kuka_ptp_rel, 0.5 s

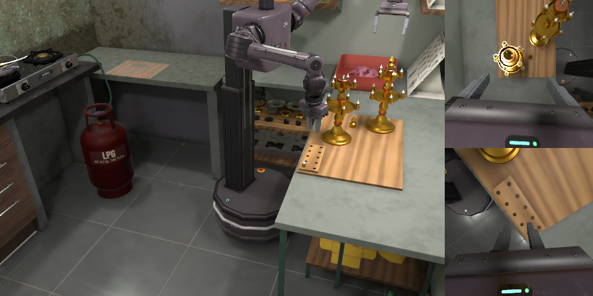R joints 118 60 -127 106 -69 14 -121, 466 -296 946, 2 12 -99, 97 -26 -1, 30. L joints 143 29 -134 71 -73 61 -130, 569 205 1236, 6 -35 -93, -99 -17 0, 110. Torso joints 736. Base. Camera 1071 -1711 1763, -52 68 -51, 81 59 -4

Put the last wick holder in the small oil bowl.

R: PTP_REL {A1 -14.66, A2 5.57, A3 2.54, A4 -12.99, A5 7.17, A6 -1.09, A7 -24.36}
L: PTP_REL {A1 -0.07, A2 0.15, A3 0.10, A4 0.14, A5 0.06, A6 -0.18, A7 0.08}
SET_torso({t1 0.9})
